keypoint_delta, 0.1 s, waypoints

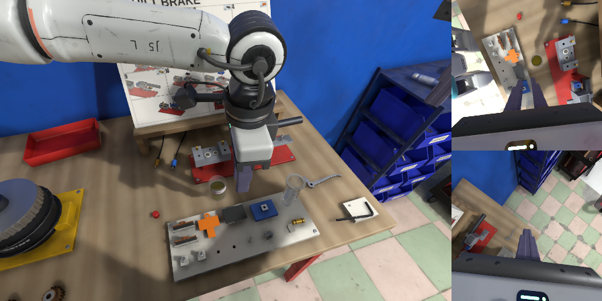R 347 196 299, 18 97 18, 70 0 -71, 0. L 31 356 242, 0 100 1, -12 -1 99, 22. Base. Head 0 48. Camera 481, 0 74 67, 100 0 0

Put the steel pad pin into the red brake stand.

R500500500 L519541422503501498498500497 B500500500 E495500
